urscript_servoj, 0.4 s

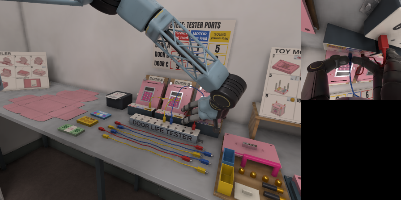R joints -50 79 -50 87 -55 -70 -33, 821 422 75, 26 70 -67, -94 35 1, 5, tips 0 -16 157, 30 95 176, 0 12 160, -30 95 177. Torso joints 589. Base. Camera 375 -188 402, 27 90 -34, 96 -27 5
servoj([-0.8776, 1.3821, -0.8738, 1.5162, -0.9530, -1.2143, -0.5771])
rq_move(247)
set_thumb([0.000, -0.016, 0.157])
set_index([0.030, 0.095, 0.176])
set_middle([0.000, 0.012, 0.160])
set_ring([-0.030, 0.095, 0.177])
set_torso([0.589])
set_base([0.000, 0.000, 0.0000])

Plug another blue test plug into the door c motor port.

servoj([-0.8793, 1.3885, -0.8626, 1.5152, -0.9405, -1.1939, -0.5727])
rq_move(255)
set_thumb([0.000, -0.001, 0.149])
set_index([0.030, 0.094, 0.177])
set_middle([0.000, -0.013, 0.144])
set_base([0.000, 0.000, -0.0001])
